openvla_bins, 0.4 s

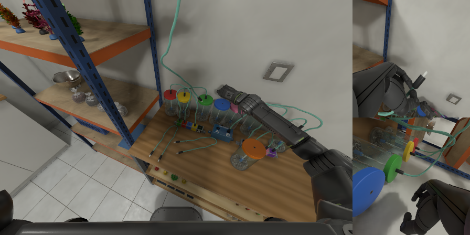R 283 -147 671, 35 -42 84, -92 -32 22, 16, tips 14 19 90, 14 59 92, 6 37 62, -8 34 55, -17 33 50. L 32 -264 172, 79 22 57, 26 73 -64, 0, tips 15 -30 91, 16 -44 92, 6 -38 53, -8 -36 47, -18 -36 43. Base. Head 0 49. Camera 672, 0 -66 -75

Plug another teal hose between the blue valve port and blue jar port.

128 128 128 128 128 128 51 128 128 128 128 128 128 128 128 128 128 128 128 128 128 128 131 107 99 128 128 128 1 129 121 122 129 134 121 128 128 128 128 128 128 128 128 128 128 128 128 128 128
